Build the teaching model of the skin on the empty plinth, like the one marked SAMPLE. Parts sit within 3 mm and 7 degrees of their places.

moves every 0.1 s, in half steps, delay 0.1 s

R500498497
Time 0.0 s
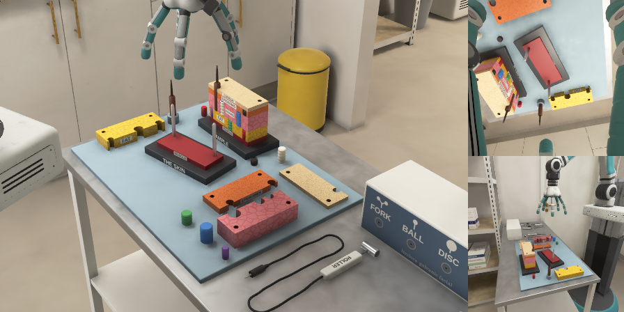C532 R481619527500600500417500555158t500410647i585472647m553573647r447573647l415472647e418505465

Ri502499499l498499499
Ri510497495l490497495
Ri519494489l481494489
Ri518494489l482494489
Ri516495489l484495489
Ri512496491l488496491
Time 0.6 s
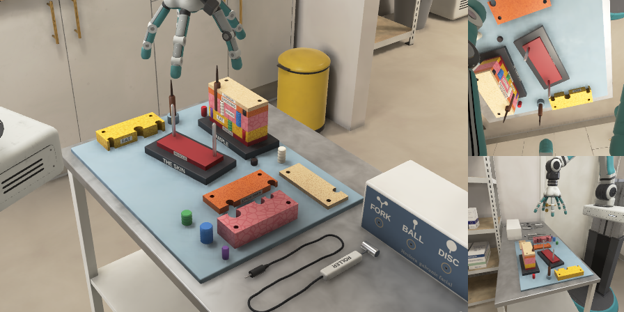C532 R481619527500600500417500555158t500410647i603466637m553573647r447573647l397466637e418505465

hold
hold
hold
B501504500
B504514500
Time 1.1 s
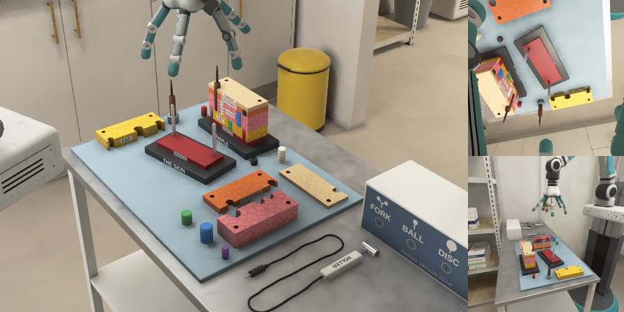C532 R481619527500600500417500555158t500410647i613463629m553573647r447573647l387463629e418505465

B508527500
B512540500
B515549500
B517555500
B518557500
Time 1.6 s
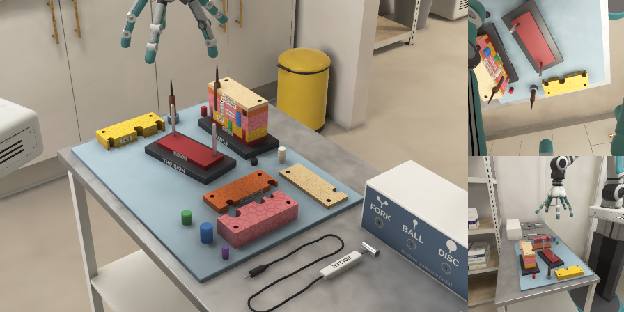C532 R468619542500600500417500555158t500410647i613463629m553573647r447573647l387463629e407505479

B517555500
B515550500
B512542500
B509532500
B506519500
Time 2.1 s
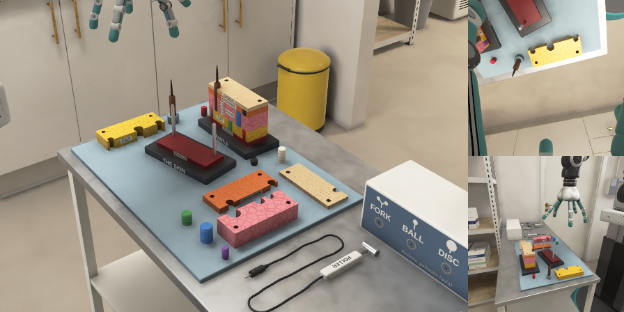C532 R450619565500600500417500555158t500410647i613463629m553573647r447573647l387463629e388505502

hold
hold
hold
hold
hold
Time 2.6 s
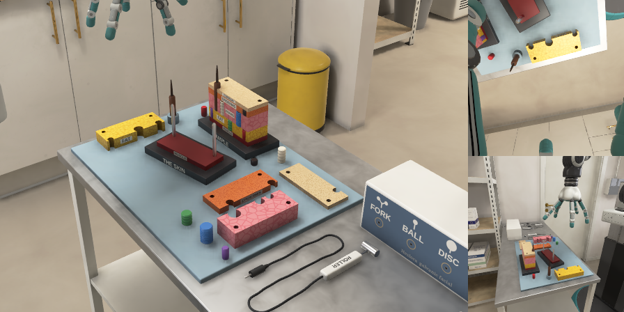C532 R449619566500600500417500555158t500410647i613463629m553573647r447573647l387463629e385505505

hold
hold
hold
R496502499500504500500t500501500
R492506503500508500500t500504500m498497500r502497500
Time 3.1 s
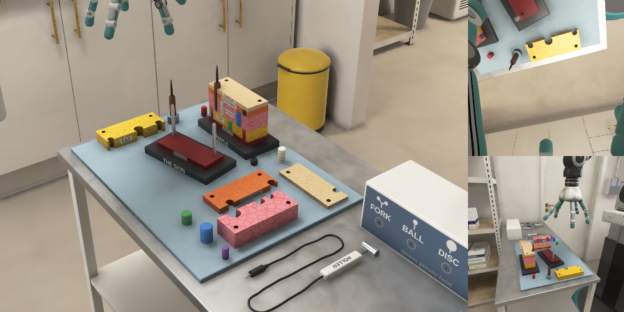C532 R448619567500600500417500556158t500410647i613463629m553573647r447573647l387463629e385505506

R485512508500512500500t500507500m496494500r504494500
R479520511500518500500t500510500m494492500r506492500
R477528514500520500500t500510500m494492500r506492500
R477534514503520500500t500508500m494491500r506491500
R477542514503522500500t500506500m494491500r506491500
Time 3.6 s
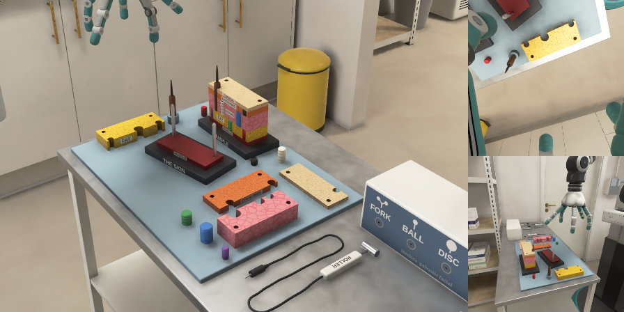C532 R443625571500600500426500567139t500423647i613463629m546563647r454563647l387463629e386506508

R477546514500522500500t500505500m494491500r506491500
R478550512500520500500t500506500m494491500r507491500
R479552511500516500500t500507500m493491500r507491500
R487552505500510500500t500508500m493491500r507491500
R494550500501506501500t500508500m493491500r506491500
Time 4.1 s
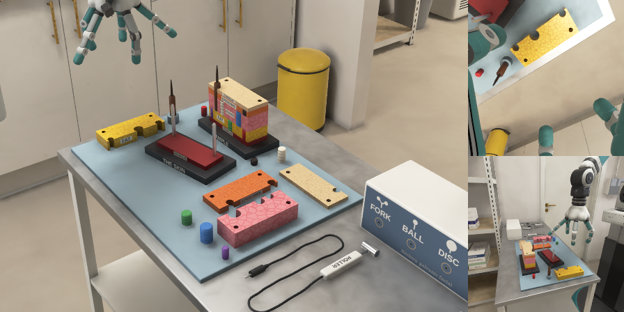C532 R437639575500600499439501580110t500433647i613463629m536549647r464549647l387463629e389509515

R499550499t500508500m497496500r503496500
R500550497t500508500m497496500r503496500
R500552497t500508500
R500552497t500504500
R500552497t500505500
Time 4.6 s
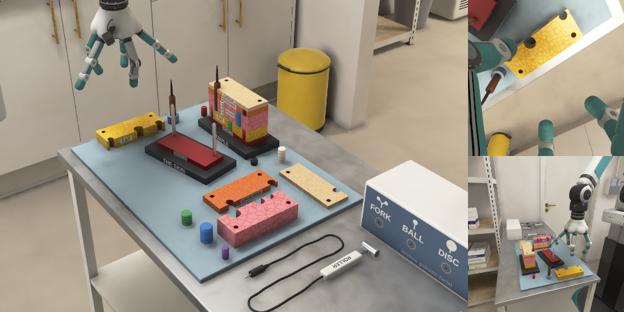C532 R437654575499600500441500581089t500445647i613463629m531542647r470542647l387463629e395514522

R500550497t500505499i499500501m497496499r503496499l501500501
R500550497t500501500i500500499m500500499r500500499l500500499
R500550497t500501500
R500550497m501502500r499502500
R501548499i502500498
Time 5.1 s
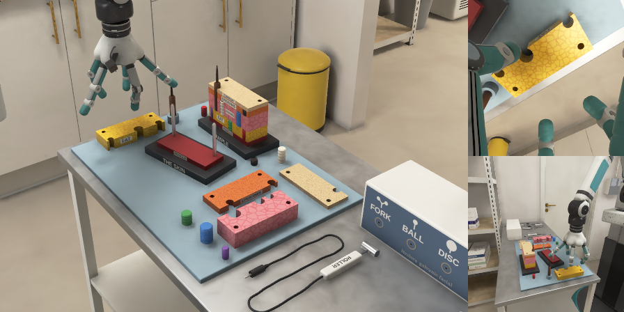C532 R437669575499600500441500581085t500449647i610464632m530541646r470541646l390464632e401521530

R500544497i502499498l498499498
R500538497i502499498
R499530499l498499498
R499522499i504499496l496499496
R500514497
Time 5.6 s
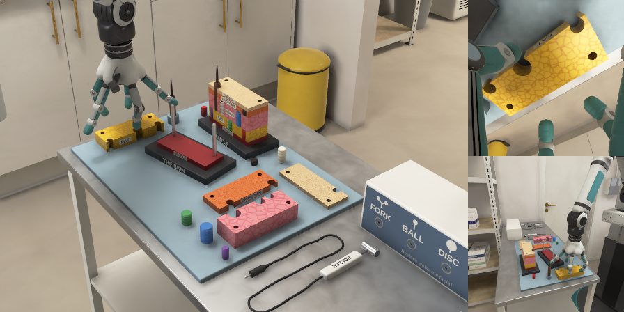C532 R437680575499600500441500581085t500449647i609464633m530541646r470541646l391464633e406528536

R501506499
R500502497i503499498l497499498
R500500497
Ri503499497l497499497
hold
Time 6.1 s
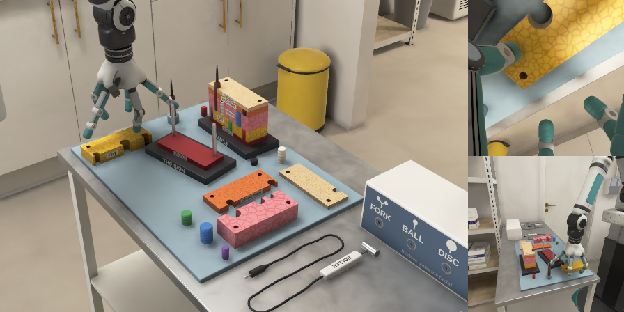C532 R437681575500600500441500581085t500449647i611464631m530541646r470541646l389464631e407529537

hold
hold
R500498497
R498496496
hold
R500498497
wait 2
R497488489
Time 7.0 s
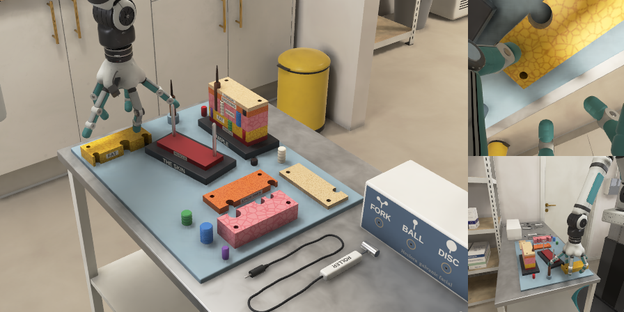C532 R437681575500600500441500581085t500449647i612463629m530541646r470541646l387463629e406529537

R490480478500498500500
R483480460501496499500
R478486447501496499500
R475498442500496500500
R476510443499496501500
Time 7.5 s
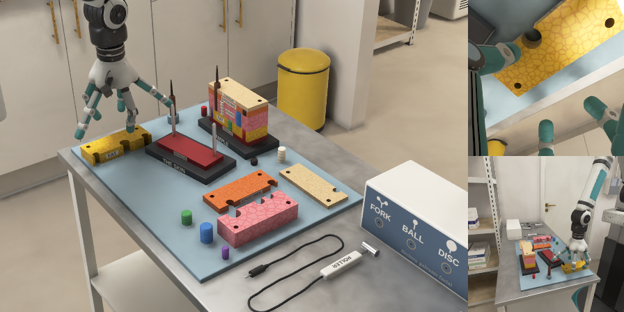C532 R434678567500600501439500579085t500449647i612463629m530541646r470541646l387463629e404524532

R483516460
R490516478
R497510489
hold
hold
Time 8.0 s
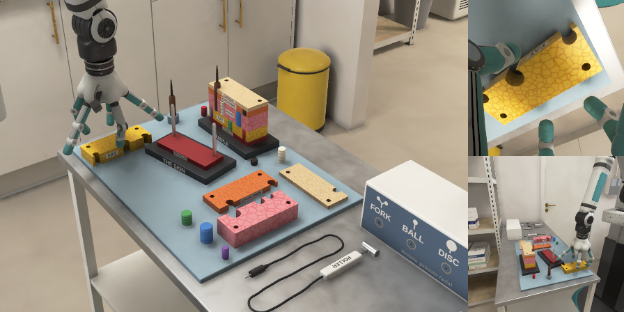C532 R430681558500600500438500578085t500449647i612463629m530541646r470541646l387463629e405524531

R499498499
R499500499t500502500m499499500r501499500
R499506499501498499500t500505500m497496500r503496500
R500514500t500505500
R500526500t500505500m497496500r503496500
R500536500t500505500m497496500r503496500
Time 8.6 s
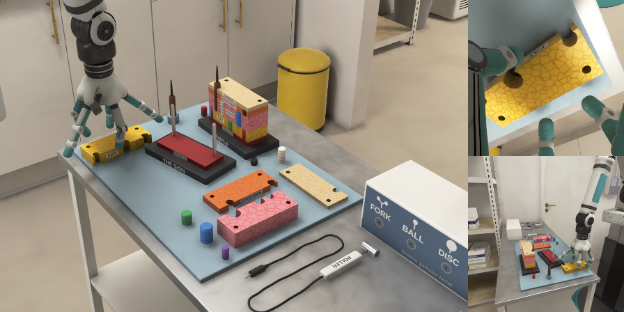C532 R429683558500600500437500578078t500453647i612463629m528539646r472539646l387463629e406525532

R500528497t500505500m497496500r503496500
R500512497t500505500m498496500r503496500
Rt500505500m498496500r502496500
Rt500506500m497496500r502496500
Rt500500499r503496500
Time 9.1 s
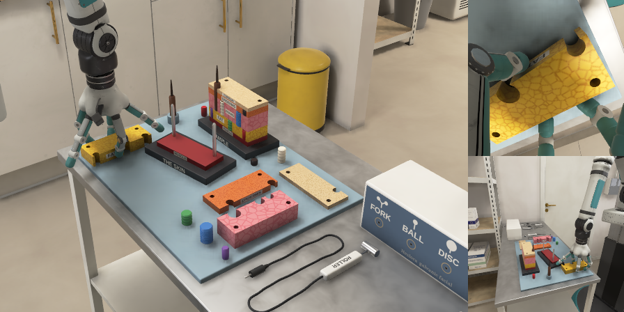C532 R429689559500600500437500578065t500461647i612463629m524533646r476533646l387463629e409529535

R499500499t500499499m497497500
Rt500506498m498497499r502498499
Rt500516495i496501504m495492497r505493497l504502504
Rt500524491i494502505m492487494r508487494l506502505
R500496497t500524490i494502505m491484493r509485493l506502505
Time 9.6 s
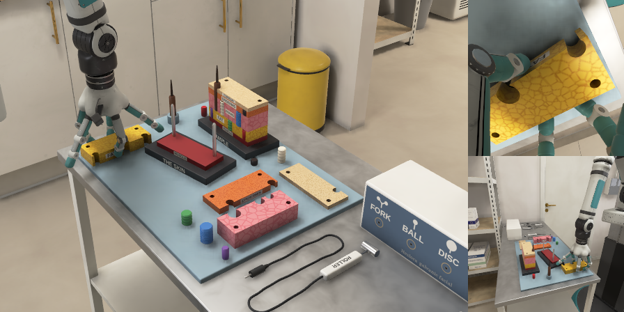C532 R429689559500600500437500578058t500463646i612463630m521531646r479530646l388463630e409529535

R500482497i494502505m491483493r509484493l506502505
R500464497i494502505m492483493l506502505
R500436497t500522491i494502505r508483494l506502505
R501412499500502500500i494502504l506502504
R513402498500512500500l505502503
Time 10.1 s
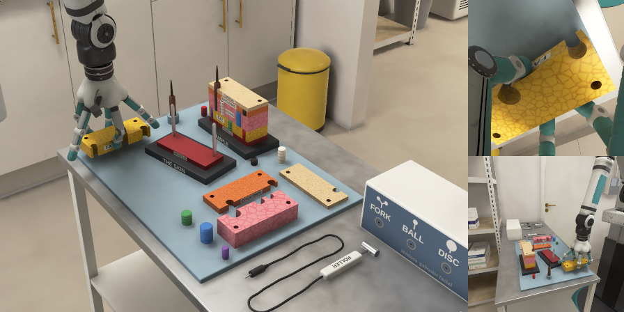C532 R429681558500600500437500578057t500464646i603466638m521531646r480530646l397467638e405523531

R528400493500526500500
R559400489500552500500i496501502m493483493r507483493l506502503
R586404486500576500500i495502503l507502504
R598418484500588500500
R603438483500592500500i496502502r506483493l507502504
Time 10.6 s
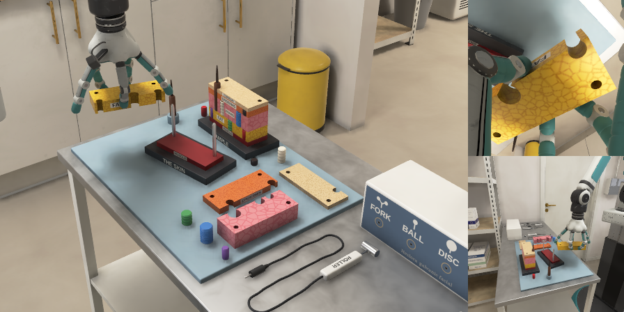C532 R441655557501600501471500596056t500464646i596469642m521530646r480530646l401468640e396511514

R603478483500592500500
R601516484500590500500i497501501m493483493
R589538486500580500500i497501501
R569542487500564500500
R539536490500538497500r505482493
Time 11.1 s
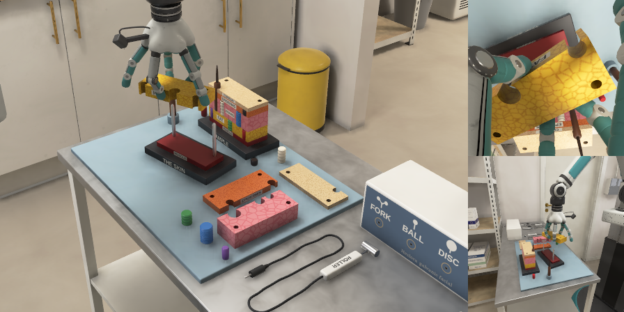C532 R469651553500600500552500585056t500464646i590471644m521530646r480530646l401468640e408517514

R515526495500514497500
R500512500
R497502500501500499500
Rm494482493r504482493
hold
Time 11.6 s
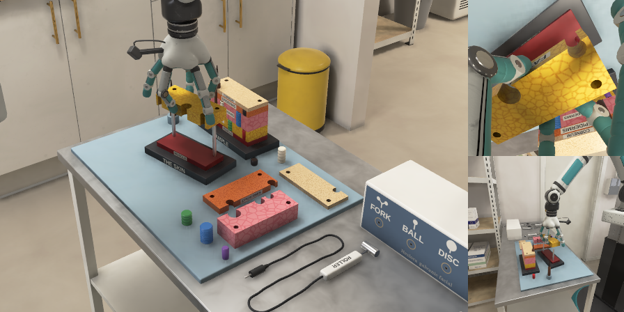C532 R474658552500600500566500575056t500464646i589471645m521530646r480530646l401468640e414521515

hold
R496498502499500499500
R492496503496500499500
R490496505
R492498503496500499500r503481493
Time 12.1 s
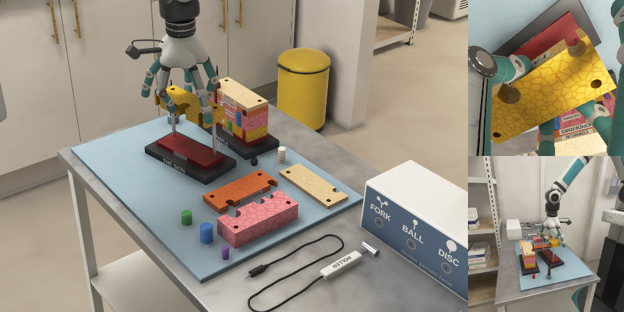C532 R473658552501600499566500575056t500464647i589471645m522530646r480530646l401468640e413521516

R494500500
R497502500
R499502499
hold
hold
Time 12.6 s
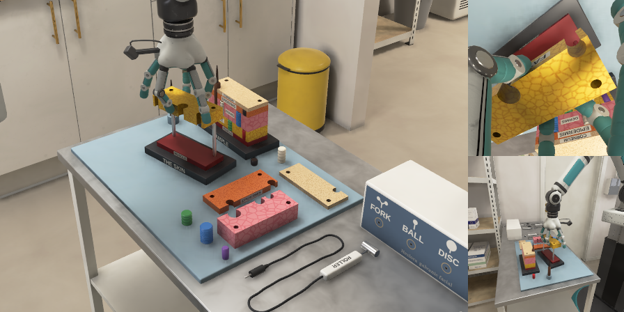C532 R472659553501600497567501575056t500464647i589471645m522530646r480530646l401468640e413521517

hold
R499500499501500501500m495482494r502481493
R500502497
R500506497
R499508499
R499510499
R499512499
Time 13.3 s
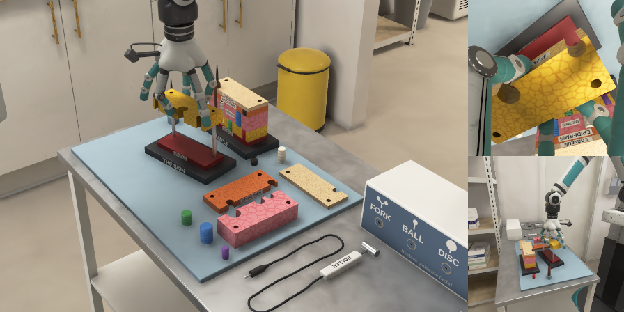C532 R472661553500600498567501575056t500464647i589471645m522530646r479529646l401468640e414522517

R500520497
R500528497
R499534499r501481494
R499538499
R499540499
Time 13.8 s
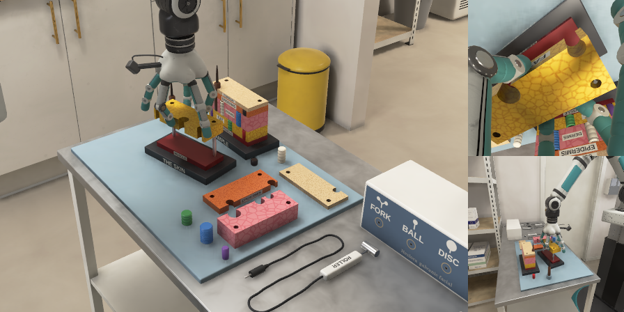C532 R472668553500600498567501575056t500464647i589471645m522530646r479529646l401468640e418526520

R499540499
R499538499
R499536499
R499526499
R499512499m496482494r500481493
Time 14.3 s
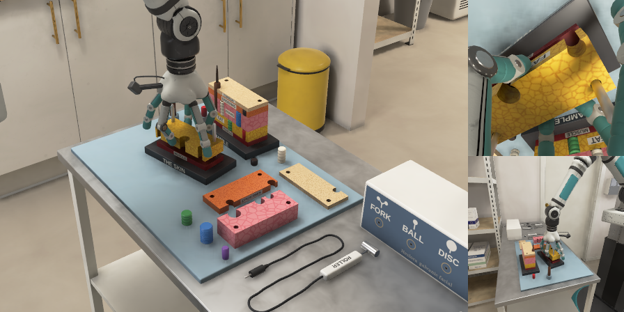C532 R472679553500600498567502575056t500464647i589471645m522530646r479529646l401468640e423533523

R499504499
hold
hold
Rt500512496m498491498r502492498l503501502
Rt500499500m500499500r500500501l500500501
Rm501500500r499500500l501500500
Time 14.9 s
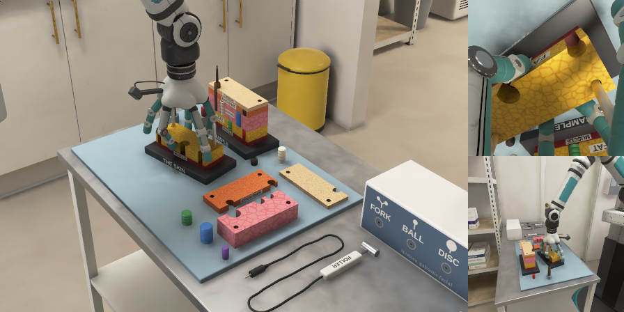C532 R472681553500600498567501575057t500463647i589471645m522530646r479530646l401468640e424534524

Rm501501500r499500500l500500499
Rt500500499r499500500l499500499
Rm501501500r498501500l501500501
Rt500495500i502499499m503504500r496504500l501500501
Rt500493500i511496494m505506500r494506500l495498496
Ri516495491m503504500r496505500
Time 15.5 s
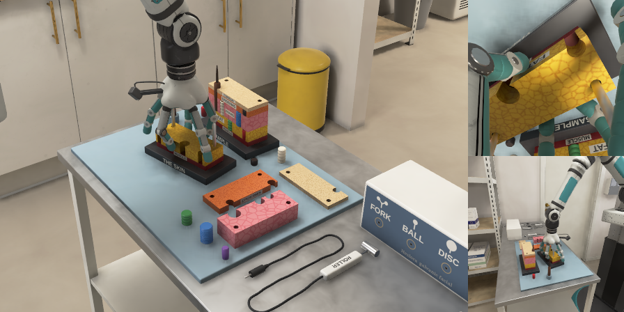C532 R472681553501600498566501575063t500460646i589471645m523532646r477532646l400467639e424534524

Rt500498500i515495490r498502500l489497491
Ri512496491
Ri509497493
Ri506498495l497499497
hold
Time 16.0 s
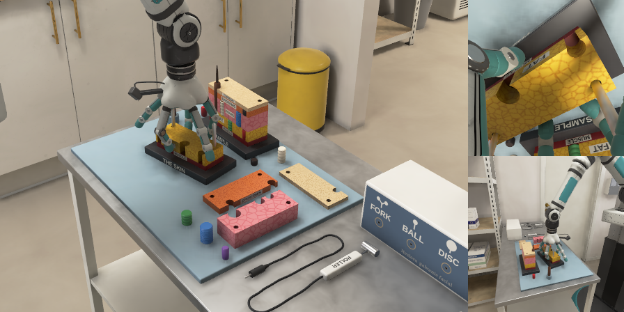C532 R472681553501600498567501575074t500455647i610465632m526536646r473536646l389464631e424534524

hold
R500482497t500503500m498498500r502498500
R498462496t500507500m496495500r504495500
R498440493t500510500i501500499m494492500r506492500
R501428484t500511500m494491500r506491500
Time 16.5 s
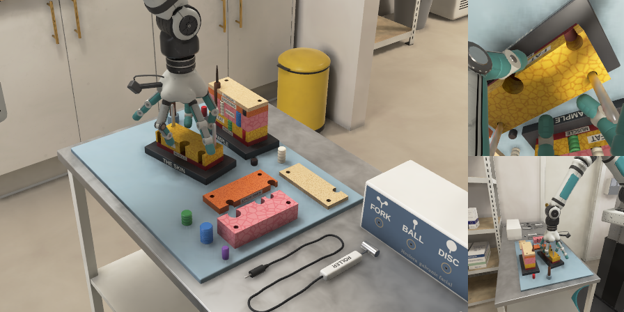C532 R472676553501600498567501575065t500460647i612464630m524533646r476533646l388464629e422532522

R502424453501504501500t500502500m499499500r501499500
R503428422501508501500t500504499i498500502m498497499r502497499l500500501
R506446395501510501500t500501500i500499500m500499500r501499500l499500500
R509472381500512500500t500504500m498497500r502497500
R510508374500514500500t500503501m498497501r502497501
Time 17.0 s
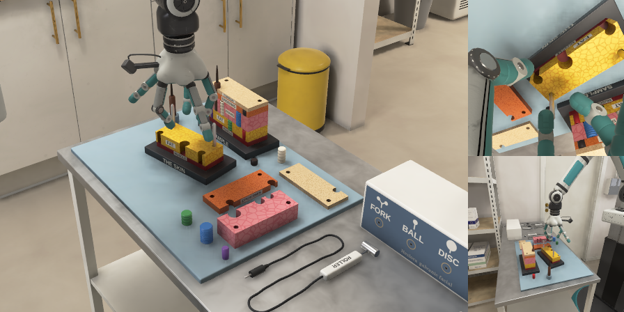C532 R474659534500600499571500570051t500468646i613463629m520527646r480527646l386463629e414519509

R508538372500512500500m498497500r502497500
R508556375500512500500t500503499i499501501l501500501
R507566382500512500500t500508497i497501503m496495498r504494498l503501503
R506570405500510500500t500500499i500501500m499499500r501499500l501500500
R504566433499508499500t500498501i501500499
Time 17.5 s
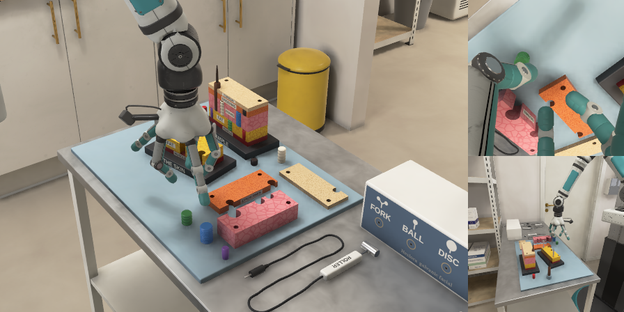C532 R476672500500600501579500562038t500475645i611464630m517523646r483522646l388464630e421521495

R501552466499504499500l498499498
R498536490t500498501i503499497l498499498
R497518500
Rl498499498
hold
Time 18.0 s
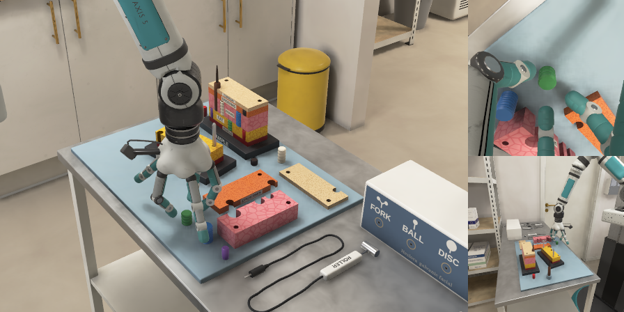C532 R476682494500600500580500560042t500471647i611464631m517523646r483523646l389464630e430529491

Rl499500499
hold
hold
hold
R496498502
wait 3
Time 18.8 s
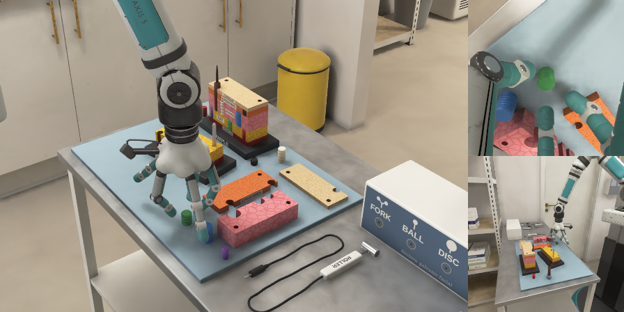C532 R476682494500600500580500560042t500470647i612464630m517523646r483523646l387463629e430529491

R500506500t500504500i501499499m498498500r502498500
R500514500t500505500m497497500r503496500
R500520500t500505500m497497500
R500520500t500505500i501500499m498496500r503496500
R499514499t500505500m498496500r503496500
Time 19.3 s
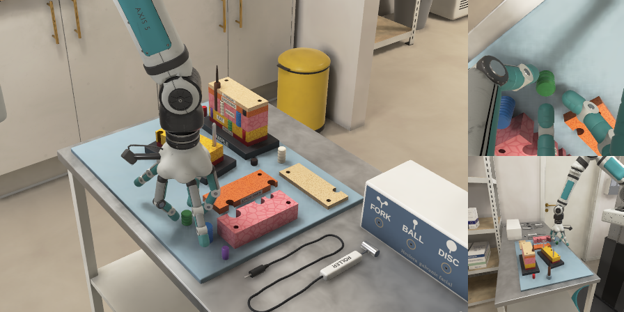C532 R476686494500600500580500560033t500476647i612463630m515521646r486520646l387463629e432531491

R499508499t500505500m498496500r503496500
Rt500505500m497496500r503496500
R497500500t500505500m497496500r503496500
Rt500505500m497496500r503496500
Rt500505500m497496500r503496500
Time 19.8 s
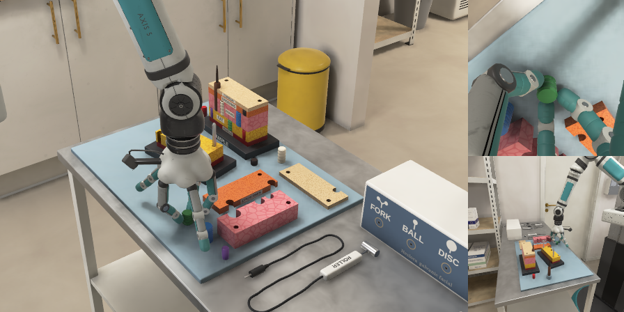C532 R477688494500600500580500560020t500483647i611464631m511515647r490515647l387463629e433533491

Rt500502499m499499499r501498499
Rt500506496i500500499m497496497r503495497l503501502
Rt500510494i497501503m495493495r505492495l506502505
Rt500511493i494502505m494492495r506492494l506502505
R499484501i494502505l506502505
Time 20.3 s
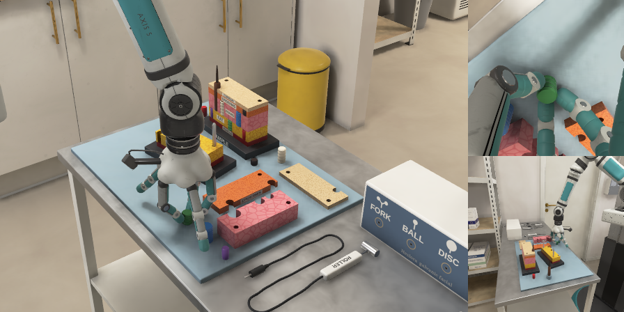C532 R476688494500600500580500560017t500485647i608465634m510514646r490513647l391465632e433533491

R497466506t500510494i494502504l506502505
R496444529500494500500i495502504l506502504
R494430554500488500500i495502503l506502504
R492422580500484500500i495502503l506502504
R490422597500480500500i497501502l507502504
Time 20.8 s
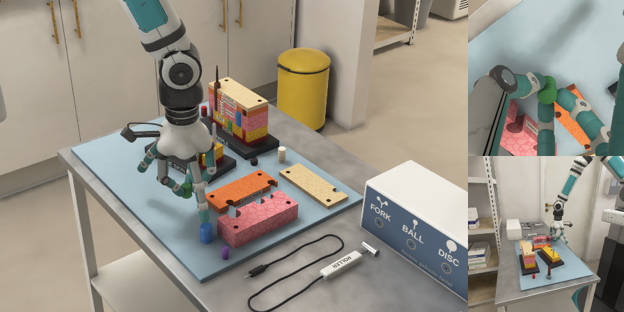C532 R476675503500600500577500564016t500485646i599468640m510514646r490513646l400468639e426525494

R489430604500478500500i495501503l507502504
R489444604501478501500l507502504
R491478605501480501500i497501501l506502503
R493512602501480499500
R493536585500482500500i498501501
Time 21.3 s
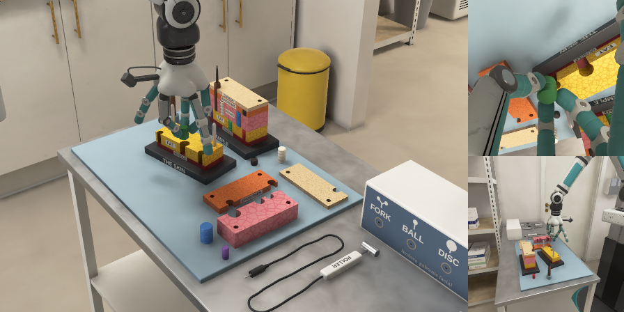C532 R474662532500600499562500578016t500485646i593469643m510514646r490513646l410471644e415519506

R493542564501486501500t500509495i496501502
R496536534503492500500
R498526511
R499514501
hold
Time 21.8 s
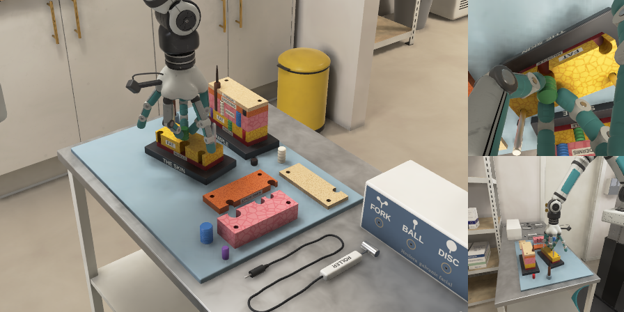C532 R473672544500600500555500583016t500485646i590471645m510514646r490513646l411471645e420526516

hold
hold
hold
R500498497
hold
R500498497
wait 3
R497500494
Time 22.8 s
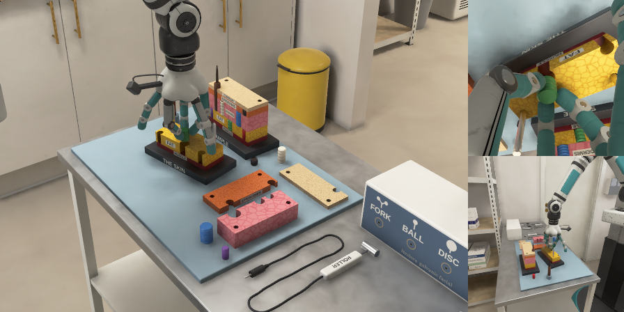C532 R473672544500600500555500583016t500485646i590471645m510514646r490513646l411471645e420526516

R497504494503500500500
R498506496
R500506497
R499508499
R499508499
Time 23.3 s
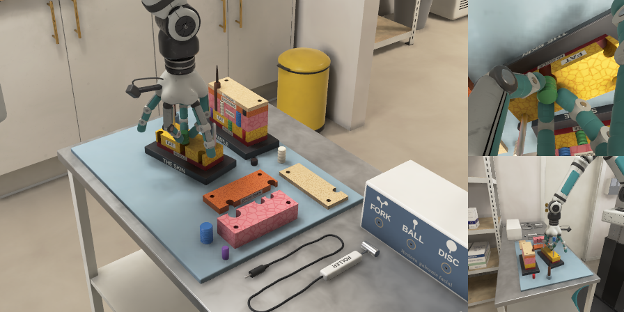C532 R473673543500600501555499583016t500485646i590471645m510514646r490513646l411471645e421527516

R499508499m495491494
R499508499
R499508499
R499506499
hold
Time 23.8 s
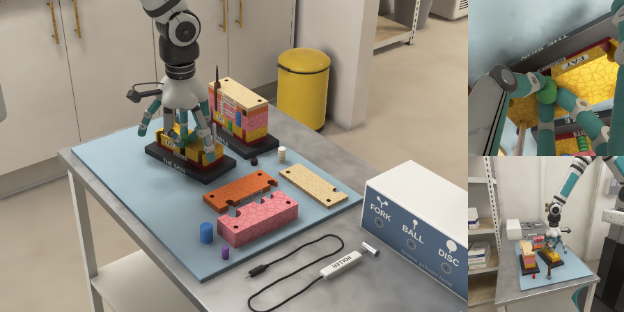C532 R473676543500600501555499583016t500485646i590471645m510513646r491513646l411471645e422528516

Rm494493496r506493496
hold
hold
R499498499t500505498m497496498r503497498
R499496499t500499500m500499500r500500499
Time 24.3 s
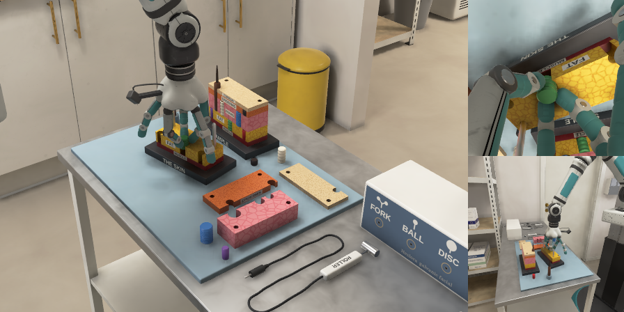C532 R473676543500600501555499583016t500485646i590471645m510514646r491513646l411471645e423529516

Rm500500499
Rm501501499r500500499
Rt500500499r499501500
R499494499t500499499m501501500
R499480499t500495500i501500499m503504500r497504500l498500499
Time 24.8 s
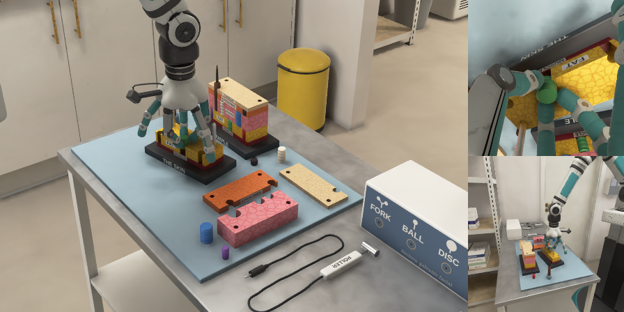C532 R473676543500600501555499583020t500483646i590471645m511515646r490514646l411471645e422528516

R500464497t500492500i512496493m504506500r496506500l489496494
R501450490500502500500i515495491m503505501l484495491
R503442479500508500500i515495490r498503501l487496492
R513442450500524500500i512496491l488496491
R523448418500538500500i509497493l491497493
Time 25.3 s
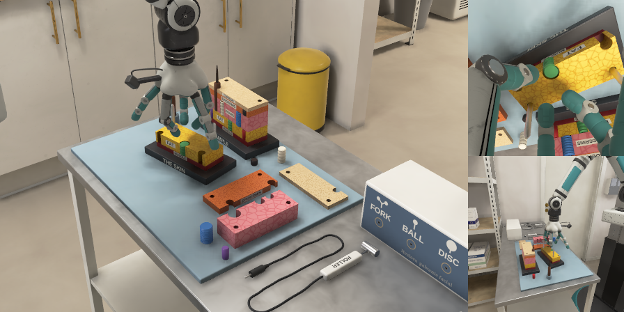C532 R473666541501600501557498582034t500475646i603466637m515520646r486520646l397467637e417522512

R532468391500550503500t500500501l493498494
R538488375499558501500
R541500366499562501500i501500499
R541506366499562499500l499499499
R539522368499562499500
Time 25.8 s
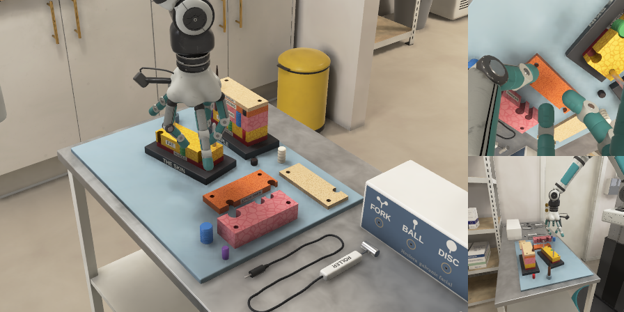C532 R482659512500600502589499546035t500475647i612464630m515521647r485520647l388464630e417519497

R538540369497562500500i502499498
R537556371499560501500
R534562382499556501500
R526564410497542500500i501500499
R517562443499528499500
